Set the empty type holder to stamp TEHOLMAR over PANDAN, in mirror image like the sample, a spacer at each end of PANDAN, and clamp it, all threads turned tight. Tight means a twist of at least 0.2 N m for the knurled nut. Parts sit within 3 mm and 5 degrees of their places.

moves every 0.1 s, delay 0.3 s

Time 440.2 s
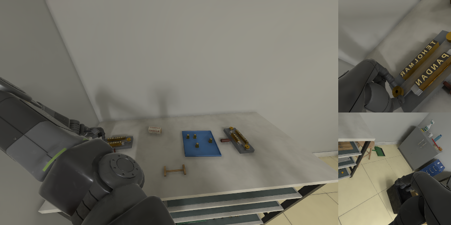C534 R619568193500600500583500556096t515488623i521606624m504606625r487607622l472604602e586572123 L391634376500600501487500401009t517469624i515436625m507455563r490458556l478458551e403526307 E556532

L500498501500498500500t499488497i502511497
L500497501500495500500t500496499i501504499
L500496501500486500500t500501500i500499500
L500495501500475500500i500498500
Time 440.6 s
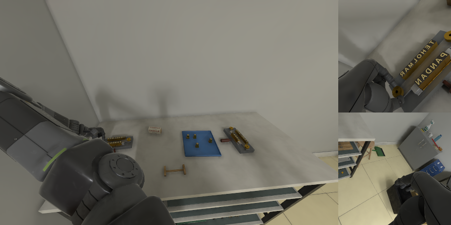C534 R619568193500600500583500556096t515488623i521606624m504606625r487607622l472604602e586572123 L391634376500600501488500401009t517469624i515436625m507455563r490457556l478458550e403526307 E556532

L501495500500462500500t500501500i500498500
L502496499500453500500t500501499i500497500e481522470
L503498499500446500500i500499500
L502499500500442500500t500503500m500501503r500501502l500501501
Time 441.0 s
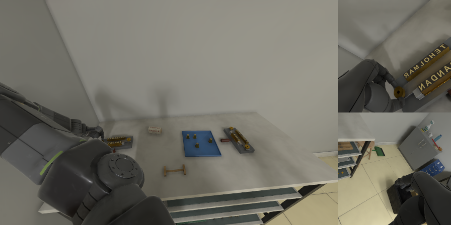C534 R619568193500600500583500556096t515488623i521606624m504606625r487607622l472604602e586572123 L391633376500600500518501402013t516473625i515434625m507454563r490457556l478458550e400527301 E556532

L502499501500439500500t499503500i500499500m500501506r500502506l500501503
L502500502500438501500r500501504l501502506e506517536
L501500501500438501500t499501500m500500506r500503504l501501504
L502500501500438500500m500500502r500501505e512522541
